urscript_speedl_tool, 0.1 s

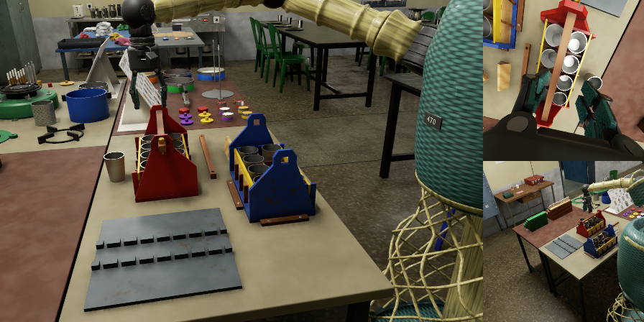R -258 294 1083, 2 100 1, -98 2 -20, 60. Base. Camera 1337, -1 41 91, 100 1 0

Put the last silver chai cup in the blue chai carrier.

speedl(in_tool([-0.036, 0.250, 0.119, 0.00, 0.00, 0.00]), a=5)
rq_move(118)
set_base([0.000, 0.000, 0.00])
